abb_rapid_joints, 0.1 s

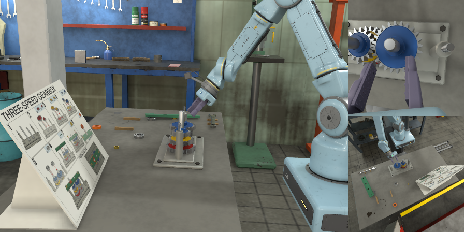R joints 60 29 23 121 67 25 51, 495 -253 142, 63 15 -76, 23 -97 0, 43. Torso joints 513. Base. Camera 486 965 448, 6 -96 -26, -100 -7 2
MoveAbsJ [59.9,29.4,23.0,121.4,67.0,25.4,50.9], vmax, fine, tool0;
g_MoveTo 43.4;
Set_torso [513.2];
Set_base [0.0,0.0,0.0];

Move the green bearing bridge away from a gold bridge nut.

MoveAbsJ [61.3,26.3,21.5,122.7,62.8,29.0,52.4], vmax, fine, tool0;
